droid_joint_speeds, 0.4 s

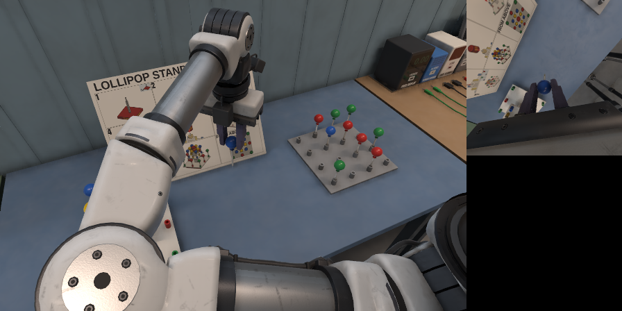R joints -61 103 73 117 71 98 2, 654 -3 226, 2 -2 -100, -87 -49 0, 26. Torso joints 613. Base. Camera 299 259 636, 56 -42 -72, -61 -79 -2

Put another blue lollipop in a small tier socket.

[-0.29, -0.01, 0.14, -0.48, 0.11, 0.00, 1.13, 0.79, -0.002, 0.000, 0.000, 0.000]
